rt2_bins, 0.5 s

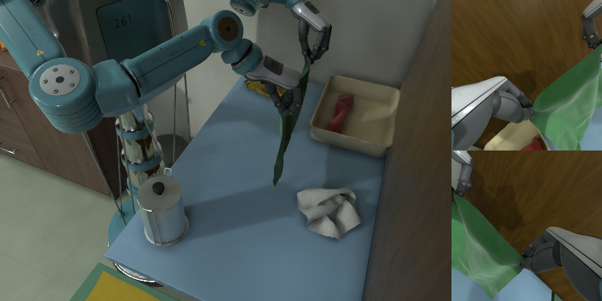R 504 55 1122, 7 19 -98, 91 40 14, 0, tips 12 44 124, 22 48 125, 4 51 125. L 446 278 1124, 15 -16 -98, -98 -10 -14, 0, tips 16 -40 125, 22 -51 126, 6 -46 124. Base. Camera 791 -495 1582, -45 55 -70, 77 63 0

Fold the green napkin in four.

0 131 128 125 128 128 128 255 128 128 128 128 128 128 128 128 128 131 128 124 128 128 128 255 128 128 128 128 128 128 128 128 128 128 128 128
